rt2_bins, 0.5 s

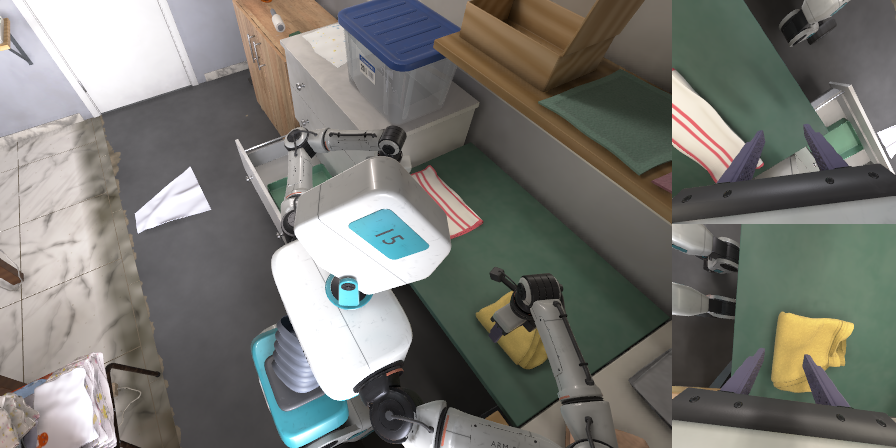R 427 -183 512, 11 0 -99, 99 4 11, 70. L 373 352 525, 4 14 -99, -91 42 2, 72. Base. Camera -81 -307 1452, 23 54 -81, 90 -44 -4

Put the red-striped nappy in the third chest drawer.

0 126 129 113 128 131 128 121 179 73 129 118 144 57 113 128 128 128
